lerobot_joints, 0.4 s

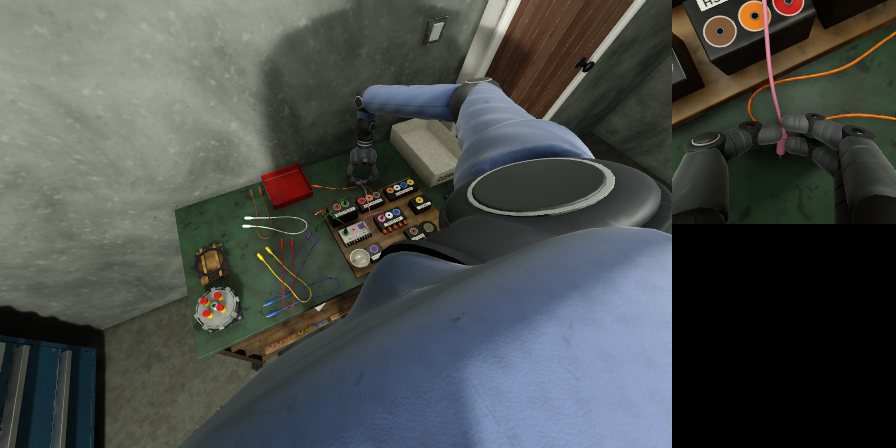R joints 53 58 -76 62 -81 7 43, 636 -630 835, -26 25 -93, 69 73 0, 0, tips 0 -13 158, 15 6 159, -15 11 160. Torso joints 942. Base. Head -39 58. Camera 110 -54 1743, 41 -33 -85, -63 -77 0
{"j1.pos": 53.3, "j2.pos": 57.8, "j3.pos": -75.9, "j4.pos": 61.7, "j5.pos": -80.8, "j6.pos": 6.5, "j7.pos": 43.3, "grip.pos": 0, "thumb_x.pos": 0.0, "thumb_y.pos": -13.0, "thumb_z.pos": 158.2, "index_x.pos": 15.2, "index_y.pos": 6.2, "index_z.pos": 158.6, "middle_x.pos": -15.2, "middle_y.pos": 11.1, "middle_z.pos": 160.0, "t1.pos": 941.9, "forward.pos": 0.0, "left.pos": 0.0, "turn_left.pos": 0.0, "pan.pos": -39.4, "tilt.pos": 58.0}

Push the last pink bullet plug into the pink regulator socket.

{"j1.pos": 56.6, "j2.pos": 59.2, "j3.pos": -80.6, "j4.pos": 64.3, "j5.pos": -79.7, "j6.pos": 8.9, "j7.pos": 45.4, "grip.pos": 0, "thumb_x.pos": 0.0, "thumb_y.pos": -1.8, "thumb_z.pos": 151.7, "index_x.pos": 15.2, "index_y.pos": -1.2, "index_z.pos": 154.8, "middle_x.pos": -15.2, "middle_y.pos": -0.9, "middle_z.pos": 154.9, "t1.pos": 941.6, "forward.pos": 0.0, "left.pos": 0.0, "turn_left.pos": 0.0, "pan.pos": -39.3, "tilt.pos": 58.0}
